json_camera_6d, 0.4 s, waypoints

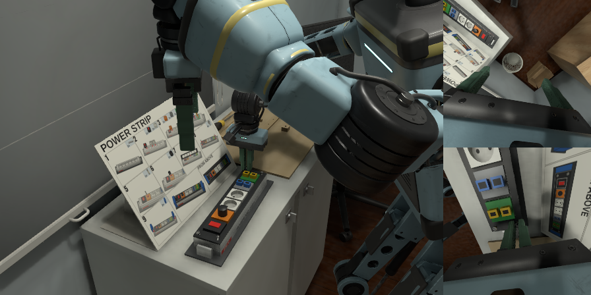R 74 54 1252, 2 86 50, -92 -18 35, 8. L -49 -38 644, 2 86 51, 1 51 -86, 110. Base. Camera 753, -2 -86 -51
{"right": {"position": [0.074, 0.054, 1.252], "rotation": [-0.398, 0.470, -0.788, -0.917, -0.182, 0.355], "gripper": 0.008}, "left": {"position": [-0.049, -0.038, 0.644], "rotation": [1.000, -0.023, -0.005, 0.007, 0.512, -0.859], "gripper": 0.110}, "base": [0.000, 0.000, 0.000]}

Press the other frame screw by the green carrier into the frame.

{"right": {"position": [0.073, 0.054, 1.252], "rotation": [-0.400, 0.470, -0.787, -0.916, -0.184, 0.355], "gripper": 0.006}, "left": {"position": [-0.049, -0.038, 0.644], "rotation": [1.000, -0.026, -0.006, 0.008, 0.509, -0.860], "gripper": 0.110}, "base": [0.000, 0.000, 0.000]}
